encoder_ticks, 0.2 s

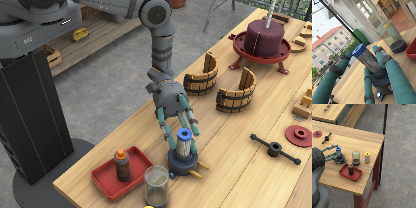R joints -7 -49 102 80 -120 109 -33, 616 79 858, 77 -63 0, -63 -77 -1, 64. Torso joints 806. Base. Camera 863 -373 1465, -45 58 -68, 79 61 0
1971,1495,3204,2961,679,3290,1674,64,806,0,0,2048

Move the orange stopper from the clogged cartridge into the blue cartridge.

1969,1481,3184,2989,696,3289,1683,64,806,0,0,2048
